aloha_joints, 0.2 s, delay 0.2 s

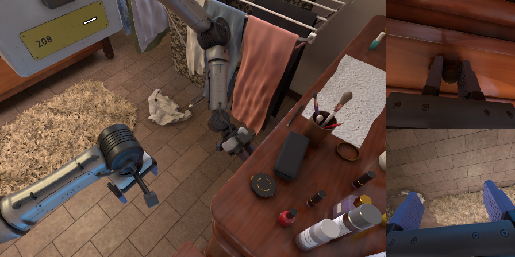R joints 48 33 -73 118 56 -99 77, 393 -103 199, 0 0 -100, 0 -100 0, 94. L joints 27 40 -71 86 -39 -44 104, 548 257 45, 91 0 -41, 0 100 0, 26. Torso joints 374. Base. Camera 670 -190 782, -39 44 -81, 74 68 1
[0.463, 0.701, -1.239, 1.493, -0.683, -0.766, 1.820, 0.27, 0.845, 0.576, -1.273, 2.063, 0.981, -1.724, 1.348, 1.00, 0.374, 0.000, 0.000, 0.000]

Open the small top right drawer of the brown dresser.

[0.403, 0.751, -1.251, 1.600, -0.719, -0.834, 1.835, 0.00, 0.842, 0.576, -1.275, 2.068, 0.979, -1.724, 1.353, 1.00, 0.374, 0.000, 0.000, 0.000]
